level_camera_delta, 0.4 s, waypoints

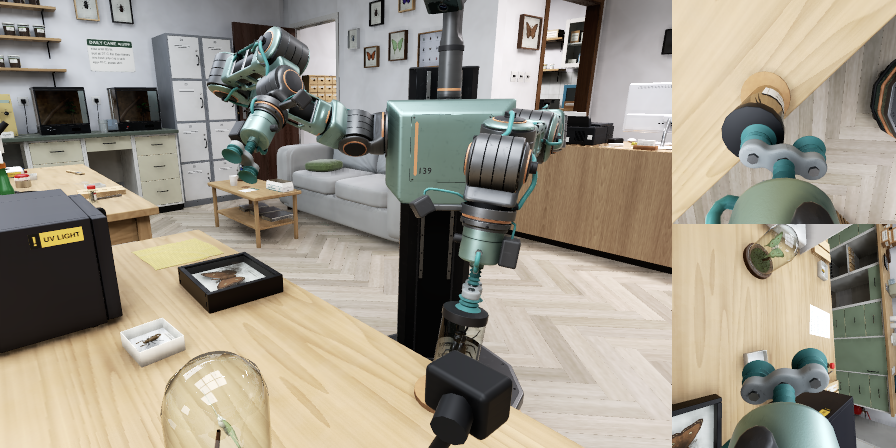R -154 101 690, -28 63 -73, -36 -77 -52, 40. L 178 268 541, -15 98 -9, 36 14 92, 0. Camera 384, 0 27 96, 100 1 0

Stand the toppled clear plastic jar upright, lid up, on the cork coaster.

R500499498500500500500 L502503502502500499540
